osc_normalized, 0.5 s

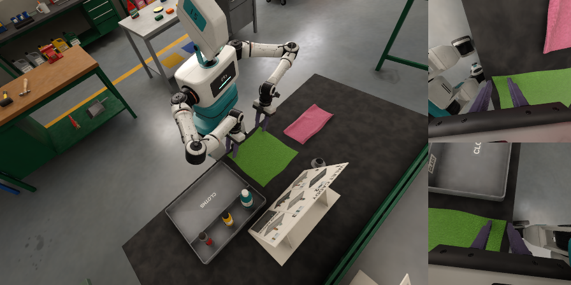R 281 -211 22, -5 -32 -95, -98 19 -1, 44. L 330 31 23, -4 -28 -96, 98 -19 1, 44. Base. Camera 779 -655 1044, -49 35 -80, 77 60 -21

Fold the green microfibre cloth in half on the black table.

[0.000, -0.001, -0.055, -0.003, 0.002, 0.000, 0.31, -0.002, 0.000, -0.057, 0.000, 0.007, -0.002, 0.31, 0.000, 0.000, 0.000]
